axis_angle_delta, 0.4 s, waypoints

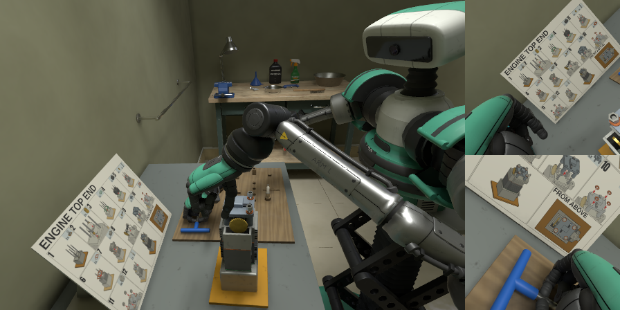R 627 -79 12, 0 -1 -100, 100 -3 0, 0, tips 18 37 105, 19 54 108, 7 44 67, -10 40 59, -21 40 54. L 512 244 315, -1 0 -100, -98 18 1, 13, tips 15 -27 125, 15 -66 126, 6 -43 74, -10 -40 66, -22 -39 59. Base. Camera 446 663 646, 6 -89 -44, -100 -4 -4

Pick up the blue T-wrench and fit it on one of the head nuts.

right position: 0.0 -0.1 3.4; rotation: 0.79 -0.45 0.42 0.1; gripper: 0.1; thumb: 0.3 2.0 -1.3; index: 0.5 -2.0 -1.5; middle: 0.0 0.0 -0.4; ring: 0.0 0.1 -0.2; little: 0.0 0.1 -0.3
left position: 0.0 0.0 0.0; thumb: 0.0 0.0 0.0; index: 0.0 0.1 0.0; middle: 0.0 0.0 0.0; ring: 0.0 0.0 0.0; little: 0.1 0.0 0.0
base: 0.0 0.0 0.0
